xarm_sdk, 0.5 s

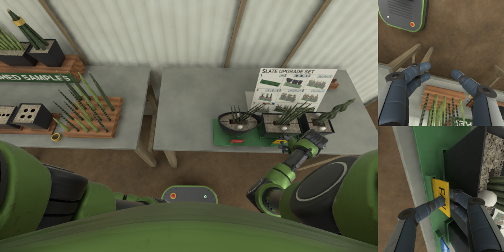R 417 -519 68, 58 1 -82, 82 0 58, 0, tips 0 -1 138, 12 13 147, -12 13 147. L 148 502 216, 15 1 -99, -17 99 -2, 40, tips 0 29 146, 12 -28 146, -12 -28 147. Base. Camera 93 0 941, 43 1 -90, 2 -100 0
right.set_servo_cartesian([416.9, -518.5, 67.7, 144.9, -0.6, 90.4])
right.set_gripper_position(0)
right.move_thumb(0.0, -1.1, 137.5)
right.move_index(11.5, 13.2, 147.0)
right.move_middle(-11.5, 13.0, 146.8)
left.set_servo_cartesian([147.8, 501.5, 215.6, -178.9, 8.7, -170.0])
left.set_gripper_position(271)
left.move_thumb(0.0, 29.3, 145.5)
left.move_index(11.5, -28.1, 146.4)
left.move_middle(-11.5, -28.0, 146.8)
base.move(0.0, 0.0, 0.0)

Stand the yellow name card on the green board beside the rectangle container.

right.set_servo_cartesian([416.9, -518.4, 57.3, 144.9, -0.6, 90.3])
right.set_gripper_position(4)
right.move_thumb(0.0, 1.0, 136.5)
right.move_index(11.5, 11.0, 146.4)
right.move_middle(-11.5, 10.3, 145.9)
left.set_servo_cartesian([147.9, 501.8, 215.5, -178.9, 8.8, -170.0])
left.move_thumb(0.0, 28.4, 145.6)
left.move_index(11.5, -29.0, 146.4)
left.move_middle(-11.5, -28.9, 146.7)
base.move(0.1, -0.2, 0.0)
